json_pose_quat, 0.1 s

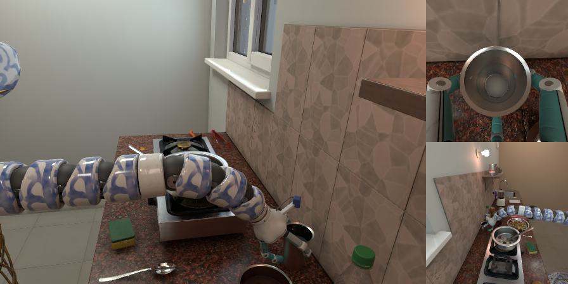R 866 520 855, 49 46 -74, 32 -89 -34, 73, tips 0 -47 147, 37 21 146, -38 22 146. Camera 1021 -138 1403, -50 78 -37, 84 55 3
{"arm": {"position": [0.866, 0.520, 0.855], "rotation": [0.214, -0.928, -0.105, -0.286], "gripper": 0.073, "thumb": [0.000, -0.047, 0.147], "index": [0.037, 0.021, 0.146], "middle": [-0.038, 0.022, 0.146]}}

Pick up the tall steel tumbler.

{"arm": {"position": [0.866, 0.521, 0.855], "rotation": [0.214, -0.928, -0.106, -0.286], "gripper": 0.084, "thumb": [0.000, -0.049, 0.147], "index": [0.044, 0.026, 0.147], "middle": [-0.044, 0.026, 0.147]}}
